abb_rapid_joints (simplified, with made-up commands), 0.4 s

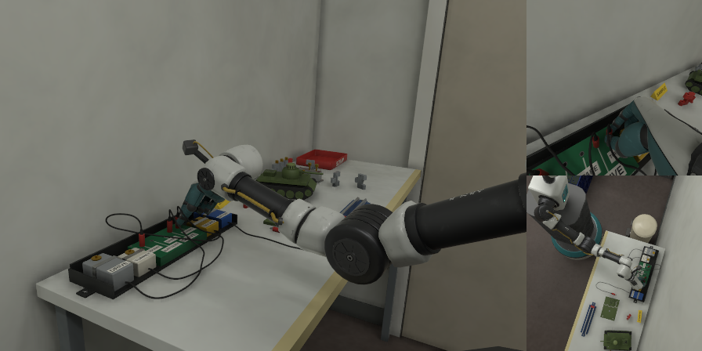R joints 60 13 53 2 -56 55, 769 -367 46, 43 35 -83, 64 -77 1, 0, tips 17 37 124, 16 57 126, 7 45 63, -10 43 56, -22 41 51. Torso joints 220. Base. Camera 190 318 406, 46 -85 -27, -88 -48 3
MoveAbsJ [60.0,12.7,53.3,2.2,-56.5,54.8], v10, fine, tool0;
g_MoveTo 0.0;
Set_thumb [16.7,37.0,124.2];
Set_index [15.9,56.7,125.7];
Set_middle [6.5,45.0,63.0];
Set_ring [-9.8,42.8,56.2];
Set_little [-21.6,41.4,50.9];
Set_torso [220.4];
Set_base [0.0,0.0,0.0];

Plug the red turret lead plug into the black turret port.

MoveAbsJ [60.4,12.5,52.4,2.2,-56.7,54.6], v20, fine, tool0;
Set_thumb [18.0,60.1,114.6];
Set_index [20.9,32.1,114.7];
Set_middle [6.5,45.0,62.8];
Set_ring [-9.9,43.1,56.1];
Set_little [-20.9,40.6,51.5];
